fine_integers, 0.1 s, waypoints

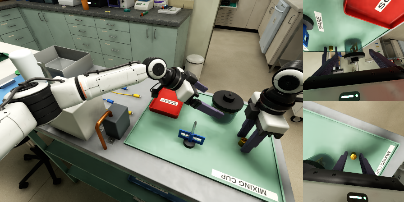R 472 -252 23, 0 0 -100, -100 7 0, 48. L 581 -137 95, 21 -79 -57, 97 26 0, 128. Camera 152 13 466, 72 12 -68, 16 -99 0
47238,-25181,2346,21378,-22956,10,4801,58073,-13749,9506,13837,18108,-7252,12800

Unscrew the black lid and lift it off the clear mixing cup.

47159,-25225,2427,21536,-22891,36,4800,58152,-13775,9511,13809,18126,-7230,12800
